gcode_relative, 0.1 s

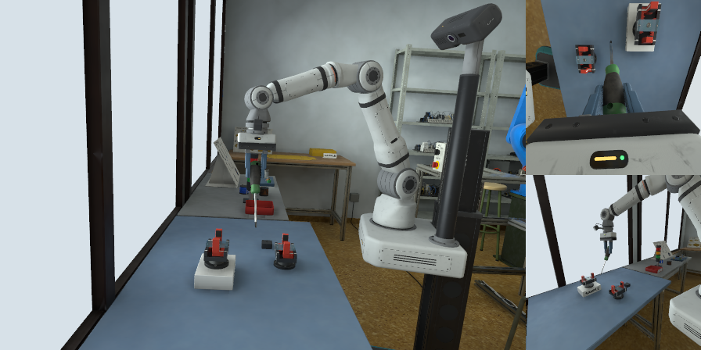R 522 315 278, -3 7 -100, 95 32 0, 33. Base. Camera 295 1345 469, 19 -97 -18, -98 -20 6

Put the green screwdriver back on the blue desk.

G91 G1 X21.4 Y0.4 Z-7.7 A5.4 B1.8 C-0.5 S0.0
